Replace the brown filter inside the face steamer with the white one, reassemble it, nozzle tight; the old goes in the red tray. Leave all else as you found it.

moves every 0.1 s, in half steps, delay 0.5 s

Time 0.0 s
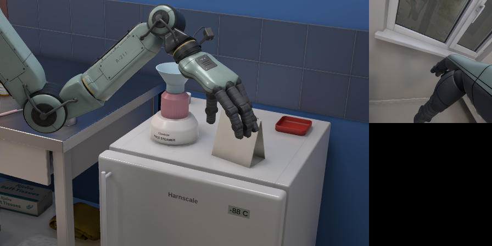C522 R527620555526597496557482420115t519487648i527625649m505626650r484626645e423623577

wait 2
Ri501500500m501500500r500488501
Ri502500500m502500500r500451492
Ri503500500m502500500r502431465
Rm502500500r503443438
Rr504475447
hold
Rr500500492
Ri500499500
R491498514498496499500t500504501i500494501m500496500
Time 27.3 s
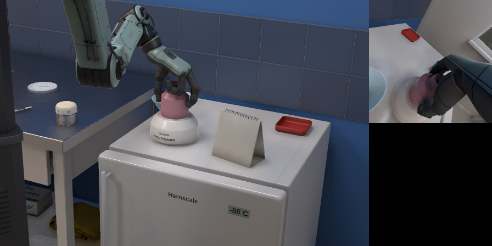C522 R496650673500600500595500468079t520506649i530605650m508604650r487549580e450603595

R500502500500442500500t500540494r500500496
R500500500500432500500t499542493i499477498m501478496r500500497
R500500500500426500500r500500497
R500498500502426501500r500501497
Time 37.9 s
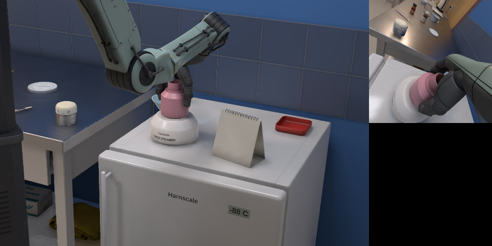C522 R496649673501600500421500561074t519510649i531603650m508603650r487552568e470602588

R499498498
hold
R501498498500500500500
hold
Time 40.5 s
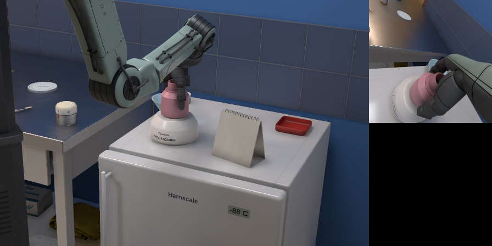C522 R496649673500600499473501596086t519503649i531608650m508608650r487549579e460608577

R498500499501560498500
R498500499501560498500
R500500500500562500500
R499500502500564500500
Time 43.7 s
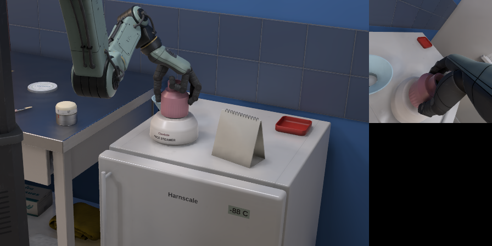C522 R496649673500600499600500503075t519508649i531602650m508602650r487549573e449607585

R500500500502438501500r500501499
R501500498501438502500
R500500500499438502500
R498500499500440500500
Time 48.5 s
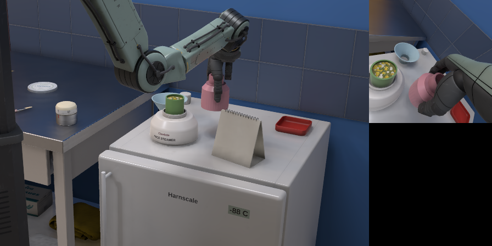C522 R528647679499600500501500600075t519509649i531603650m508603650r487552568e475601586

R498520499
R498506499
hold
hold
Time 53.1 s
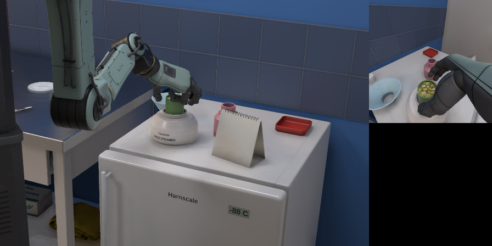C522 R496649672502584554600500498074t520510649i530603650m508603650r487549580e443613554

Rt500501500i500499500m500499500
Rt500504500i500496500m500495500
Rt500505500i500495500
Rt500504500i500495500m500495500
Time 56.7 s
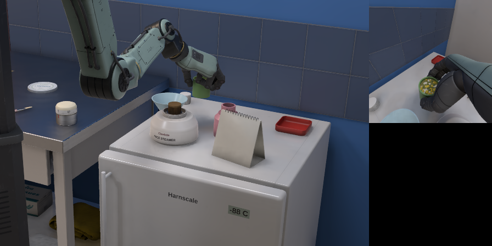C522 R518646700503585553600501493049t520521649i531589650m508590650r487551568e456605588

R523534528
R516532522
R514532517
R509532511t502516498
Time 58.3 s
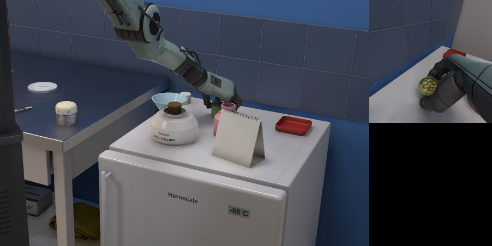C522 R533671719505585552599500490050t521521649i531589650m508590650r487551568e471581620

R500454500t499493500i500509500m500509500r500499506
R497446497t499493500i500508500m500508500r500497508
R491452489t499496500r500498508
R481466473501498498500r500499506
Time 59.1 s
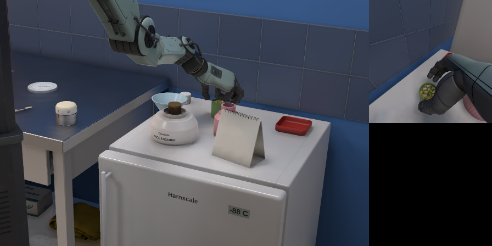C522 R533662719505585552599501489069t520512649i531600650m509600650r487549573e468588613

R453472435504498501500
R448472430504496501500
R444474424504496499500
R441476419504496499500
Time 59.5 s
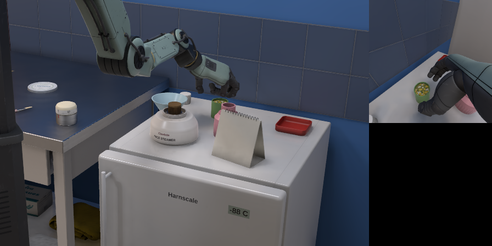C522 R527655711505584553600500490072t520510649i531601650m509602650r487548579e462598600

R440484415504496499500
R442496417504496499500
R446506425504496501500
R454508438504496501500
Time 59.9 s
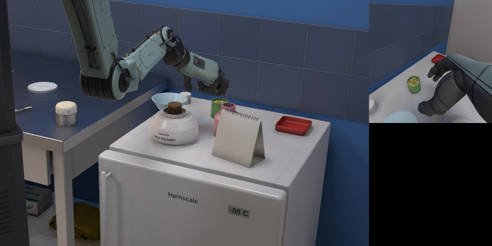C522 R516648697504583556600501493072t520511649i531601650m509602650r487548579e454607583

R467510456
R482508476
R494504492
hold
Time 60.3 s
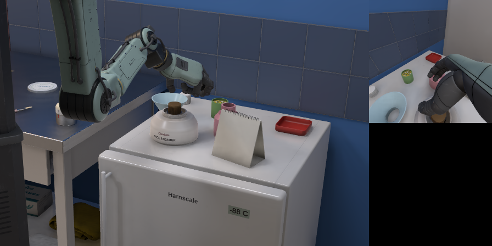C522 R503644679503581558600500495072t520511649i531601650m509602650r487548579e446612562

R500502500
hold
Rt500499500i500502500m500499500
Rt499494500i497508501m499487497
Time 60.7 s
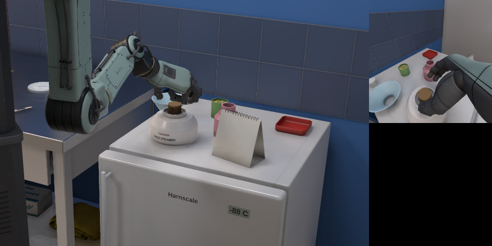C522 R496646668502580560600500497072t520511649i531601650m509602650r487548579e442613549

Rt499486501i493515501m498462476
Rt500481499i491518499m499456454
Rt501484498i493514497m501471450
Ri496507498m501490468
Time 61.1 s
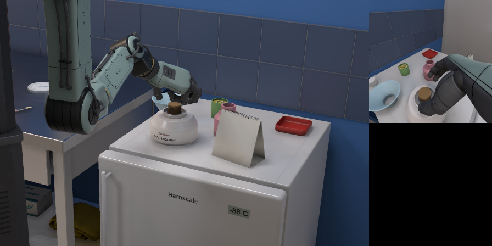C522 R496646668502580560600500497072t520511649i531601650m509602650r487548579e442613549

Ri498502499m501498488
Rm500499495
hold
R499504502t500503501i500493502
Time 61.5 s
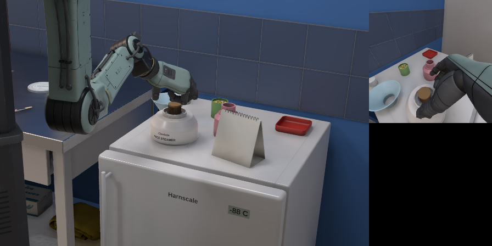C522 R496646668502580560600500497075t519496650i524618651m506563623r487548579e442613549

R500514506t500506501i500489501
R501520511t500509501i500487501
R501520511t500510500i500489500
R499518510t499510500i499490500
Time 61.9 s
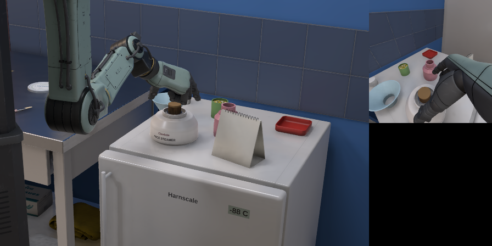C522 R496646668502580560600500497082t520488648i520625649m508553591r487548579e442613549

R500518508t499510500i499490500
R500516506t500510500i500490500
R500516506t500510500i500490500
R500510506t500510500i500495500
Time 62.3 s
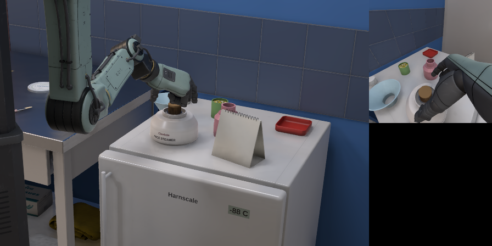C522 R496649669502580560600500497069t520494649i520613650m508552589r487548579e442613550

Rt500510500i500495500
R500500500t500500499i500496500
Rt501504499i501490499m500500498r500500498
Rt500501500i500499500m500500501r500500501
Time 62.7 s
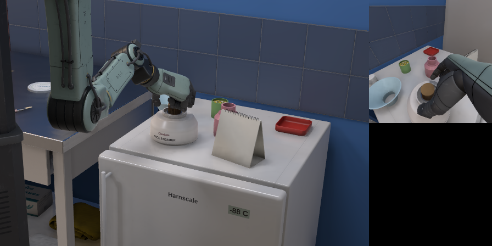C522 R496653671502580560600500497050t519507649i519600650m508552589r487548579e443613551

Rt500505500i500499500m500500501r500500501
Rt500504500i500497500
Rt500504500i500495500
Rt500504500i500495500
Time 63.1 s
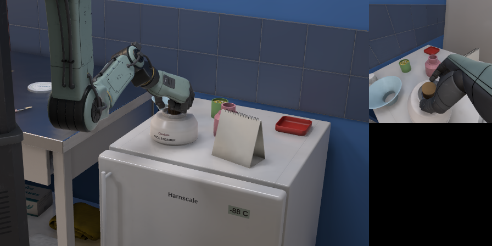C522 R496654672502580560600500497036t519517649i519592650m508552589r487548579e443613552

Rt500504500i500496500
Rt500504500i500495500
Rt500504500i499500500
Rt500504500
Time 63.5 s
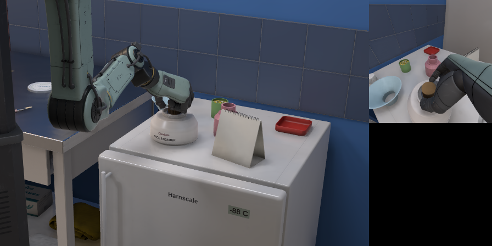C522 R496654672502580560600500497030t520521648i520588650m508552589r487548580e443613552

Rt500504500
Rt500502500i501495499
R500492500t501508499i502488498m500500497r500500498
R500478500t501515497i503482496m500500496r500500496
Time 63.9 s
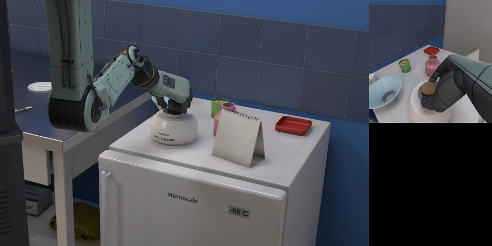C522 R496654672502580560600500497024t520526648i520584650m508552589r487548580e443613552

R500468500t502518495i503481495m500500496
R500466500t502520495i502481495m500500496r500500496
R500476500i502481495m500500496r500500497
R500488500m500500496r500500497
Rm500500496r500501497
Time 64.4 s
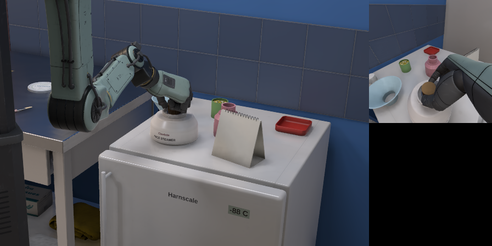C522 R496654672502580560600500497020t519528649i520583650m508552589r487548579e443613552

hold
Rm500500496r500501497
R510498501
R529496507500502500500m500501498r500501497
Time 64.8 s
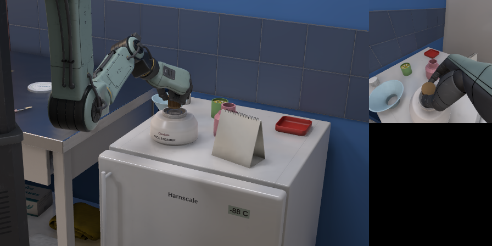C522 R495647672502580560600500497019t520529648i520582650m508552583r487549574e443613552

R552492514500506500500
R574490519500510500500
R590488521500512500500m500501499r500501499
R597486524500512500500
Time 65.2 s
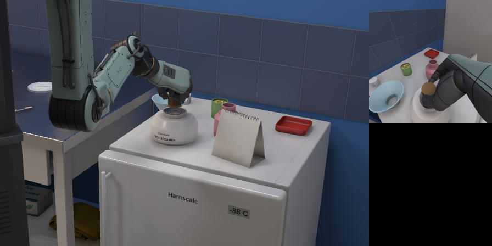C522 R496647672502580560600500497019t520529648i520582650m508552578r487550571e443613552

R602484523501512498500
R604484523501514498500
R603484525498514499500
R603484525498512499500
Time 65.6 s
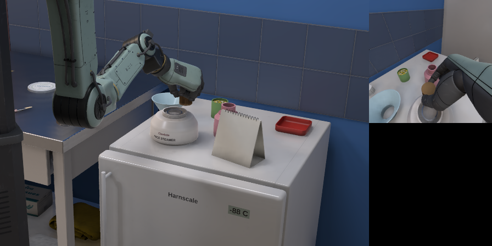C522 R506645675504580560600500493019t520529648i520582650m508553576r487551568e445613559

R603484525500512500500
R604484523501514498500
R602486523499514498500
R601490525498514499500
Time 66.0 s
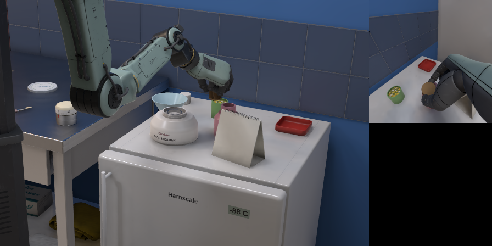C522 R529642680509580560599501484020t520529648i520582650m508554576r487551567e453610572

R601492527500514500500
R597496524501512498500
R590498521499510498500
R578498518500510500500
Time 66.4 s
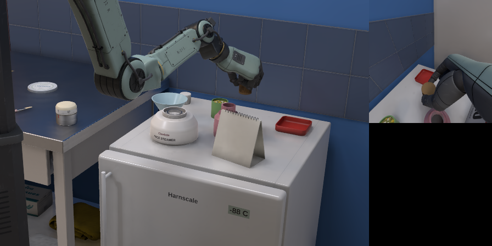C522 R552639686514580558597501475020t520529648i520582650m508554576r487551567e466604586

R564498517500510500500
R543506511
R523512507
R508510502500502500500
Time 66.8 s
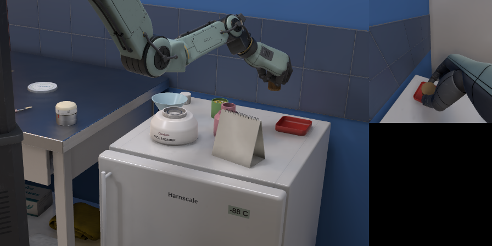C522 R575638691520580556594500466020t520529648i520582650m508554576r487551567e480593599

R502502501
Rt503520495
hold
hold
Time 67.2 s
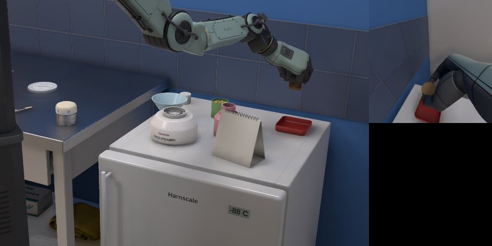C522 R590638695523581555592501461020t520529648i520582650m508554576r487551567e491581608

R498510501e498510501
R498524499e498524499
R500538500e500534500
R502548501e501538502
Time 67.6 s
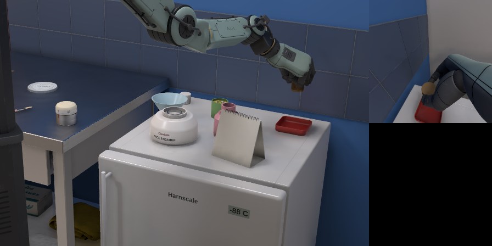C522 R591639695523581555592501460020t520529648i520582650m508554576r487551567e493579609

R502550501e501540502
R500546500e500542500
R500540500e498542499
R498538499e498542499
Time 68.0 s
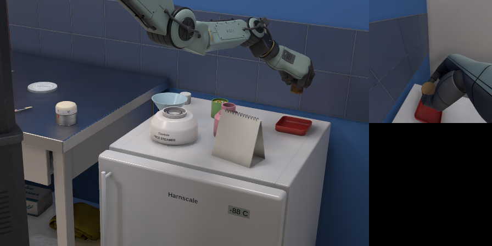C522 R591642695523581554592501460020t521529648i520582650m508554576r487551567e493581609

R500538500e498540499
R500540500e500540500
R500534500e498542499
R500520500e497540497
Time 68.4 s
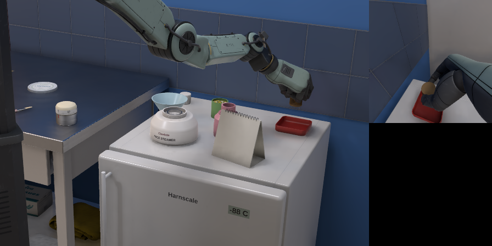C522 R591653695523581554592501460020t521529648i520582650m508554576r487551567e493590610

hold
hold
hold
hold
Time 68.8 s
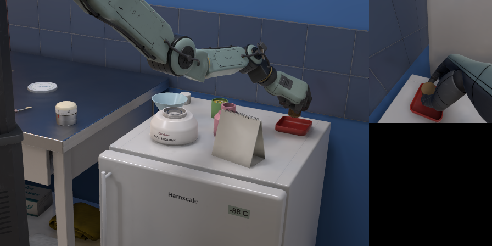C522 R591662695523581554592501460020t521529648i520582650m508554576r487551567e493599610

hold
R500514500
R500526500
R500528500
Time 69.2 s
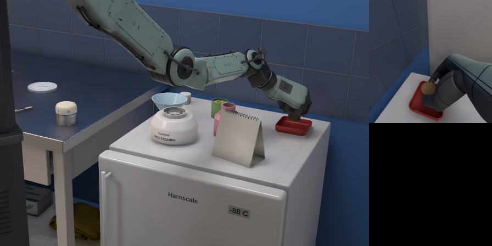C522 R591664695523580555592500460020t521529648i520582650m508554576r487551567e493604609

R500522500
R500518500
R498516499
R500510500
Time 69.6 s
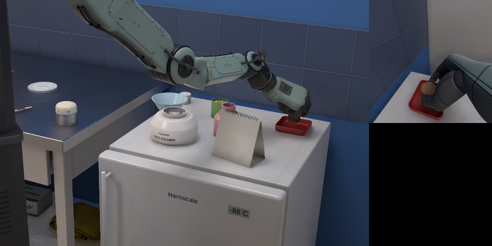C522 R591667695523581554592501460020t521529648i520582650m508554576r487551567e493603610

hold
hold
Rt500515497i502486497
Rt500505499i501495499
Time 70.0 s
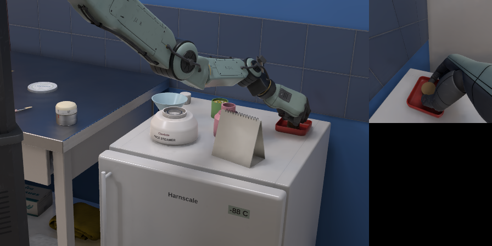C522 R591671695523581555592501460020t521529648i520582650m508554576r487551567e494601611

Rt500499500i500501500
R501500498
R500486500t500499500
R500468500i500501500
R494454505t500498500i500503500
R485450508498496499500t500493500i500508500m500499504r500499504
R467452519498490499500t499490500i499510500m500498508r500498506
